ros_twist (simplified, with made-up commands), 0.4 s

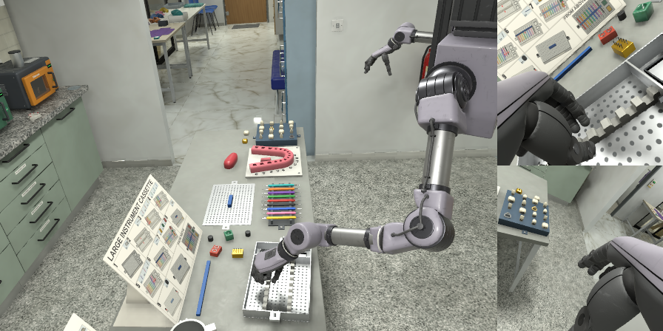R 488 -630 332, 0 0 -100, 100 0 0, 96, tips 15 -12 123, 26 105 124, 5 106 125, -16 106 122, -40 102 103. L 379 561 34, 3 4 -100, -90 -43 -5, 19, tips 15 -29 124, 22 -63 126, 5 -63 125, -12 -42 57, -28 -39 52. Base. Camera -135 1263 946, 53 -68 -50, -81 -58 -8

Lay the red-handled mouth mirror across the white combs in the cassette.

right_twist: {linear: {x: 0.000, y: 0.000, z: 0.000}, angular: {x: 0.00, y: 0.00, z: 0.00}}
right_gripper: {position: 0.096}
right_thumb: {thumb_x: 0.000, thumb_y: 0.000, thumb_z: 0.000}
right_index: {index_x: 0.000, index_y: 0.000, index_z: 0.000}
right_middle: {middle_x: 0.000, middle_y: 0.000, middle_z: 0.000}
right_ring: {ring_x: 0.000, ring_y: 0.000, ring_z: 0.000}
right_little: {little_x: 0.000, little_y: 0.000, little_z: 0.000}
left_twist: {linear: {x: 0.069, y: -0.140, z: 0.086}, angular: {x: 0.01, y: -0.03, z: -0.52}}
left_gripper: {position: 0.011}
left_thumb: {thumb_x: 0.000, thumb_y: -0.008, thumb_z: -0.001}
left_index: {index_x: 0.000, index_y: 0.009, index_z: -0.001}
left_middle: {middle_x: 0.000, middle_y: 0.006, middle_z: -0.001}
left_ring: {ring_x: 0.000, ring_y: 0.003, ring_z: 0.016}
left_little: {little_x: 0.003, little_y: 0.003, little_z: 0.013}
cmd_vel: {linear: {x: 0.000, y: 0.000}, angular: {z: 0.000}}
